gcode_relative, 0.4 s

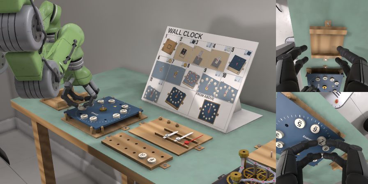R 395 88 55, 15 11 -98, -61 80 -1, 17, tips 18 -17 132, 18 16 132, -18 9 129, -18 -9 128. L 426 306 93, 0 0 -100, 100 0 0, 80, tips 18 48 147, 18 -48 147, -18 -48 146, -18 48 146. Base. Camera -297 -1075 588, 59 73 -35, 76 -64 -6

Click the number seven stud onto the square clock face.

T1 G91 G1 X-0.5 Y5.8 Z-9.3 A0.0 B0.0 C0.0 S2.2
T1 M100 (thumb) -0.4 1.1 -1.2
T1 M100 (index) 0.0 -2.9 -1.6
T1 M100 (middle) 0.0 -1.8 -0.9
T1 M100 (ring) 0.0 1.3 -0.4
T2 G91 G1 X0.0 Y0.0 Z0.0 A0.0 B0.0 C0.0 S80.1
